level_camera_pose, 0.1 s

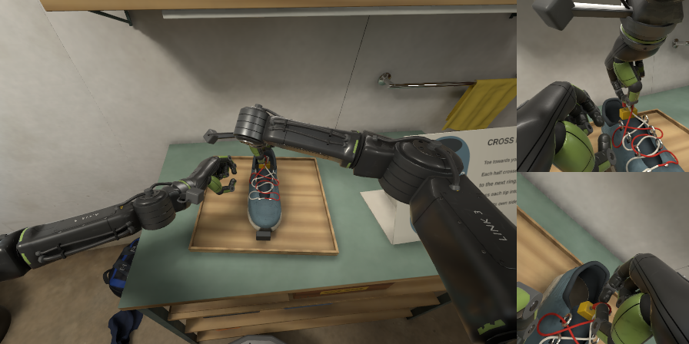R 13 428 485, 18 98 6, 3 -7 100, 0, tips 18 37 106, 19 54 109, 7 45 63, -10 42 56, -22 42 51. L -60 428 403, 68 65 33, -1 46 -89, 2, tips 18 -35 107, 18 -60 108, 6 -44 74, -10 -40 66, -21 -39 59. Base. Camera 573, 0 71 71, 100 0 0
R503607371518598506503493600000t500500500i500500500m500500500r500500500l500500500 L485607351568565533499546411002t500500500i500500500m500500500r500500500l500500500 B500500500

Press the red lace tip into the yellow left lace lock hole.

R503608371518598506503493600000t503521486i505479484l501499501 L485607351568565533499546411003l501499500
